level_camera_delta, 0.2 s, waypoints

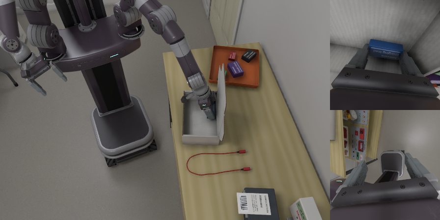R -501 859 725, 40 91 -15, -84 30 -45, 94. L 165 1085 736, 36 93 -3, 7 1 100, 74. Base. Camera 1115, -4 83 56, 100 5 0

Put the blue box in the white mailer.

R500500500 L500506501500500500496 B500500500
